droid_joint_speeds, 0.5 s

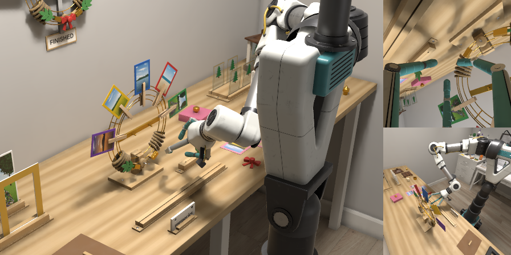R joints 81 50 -145 128 -2 -89 107, 493 -298 103, 70 -35 -62, 71 29 64, 47, tips 0 -29 199, 26 15 199, -26 15 199. Torso joints 435. Base. Camera -356 941 938, 49 -75 -46, -83 -56 2

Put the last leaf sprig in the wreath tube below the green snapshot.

[-0.26, 1.01, 0.51, -0.14, -0.40, 1.31, -0.04, 0.73, 0.000, 0.000, 0.000, 0.000, 0.000, 0.000, 0.000, 0.000, 0.000, 0.000, 0.000, 0.000, 0.000]
